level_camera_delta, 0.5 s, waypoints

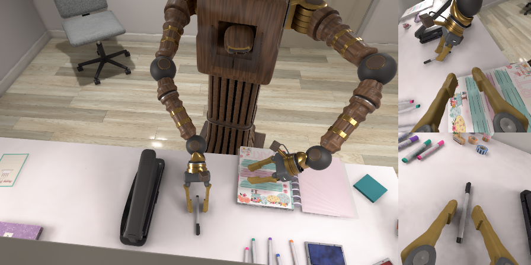R -18 832 351, 1 60 -80, -100 0 -2, 32. L 168 754 434, -81 59 9, 14 4 99, 32. Camera 851, -1 78 63, 100 2 0

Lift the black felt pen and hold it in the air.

R499503501501500500490 L500500500
